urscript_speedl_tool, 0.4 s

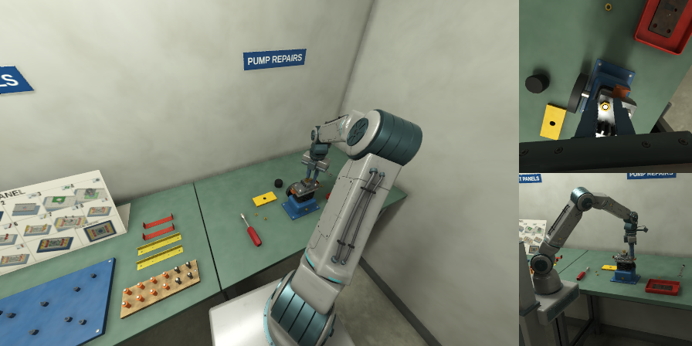R 246 554 605, 0 100 -1, 78 -1 -63, 21. Base. Head -20 41. Camera 727, 0 66 76, 100 0 0

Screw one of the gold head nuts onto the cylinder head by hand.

speedl(in_tool([-0.001, -0.002, -0.002, -0.01, 0.00, -0.03]), a=5)
rq_move(206)
set_base([0.000, 0.000, 0.000])
set_head([0.00, 0.00])
